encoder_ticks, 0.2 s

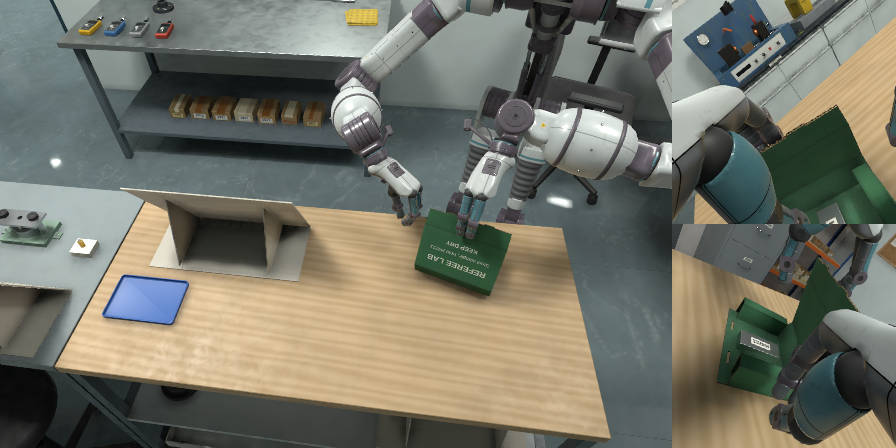R joints 31 40 -20 111 -104 71 138, 596 -169 100, 12 17 -98, 30 93 20, 7, tips 22 45 153, 29 72 155, 6 72 154. L joints 78 35 -84 125 20 -93 86, 612 -1 181, 22 1 -97, -97 -2 -22, 70, tips 21 -14 153, 30 -103 155, 6 -105 155. Torso joints 546. Base. Camera 1416 73 1042, -57 -32 -76, -46 89 -3
2401,2508,1817,3308,863,2853,3616,7,22,45,153,29,72,155,6,72,154,2937,2446,1097,3472,2273,994,3024,70,21,-14,153,30,-103,155,6,-105,155,546,0,0,2048

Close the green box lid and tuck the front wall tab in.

2399,2507,1816,3309,862,2851,3617,7,22,45,153,29,72,155,6,72,155,2937,2447,1098,3476,2274,990,3025,68,22,-14,154,30,-102,155,6,-102,155,546,0,0,2048
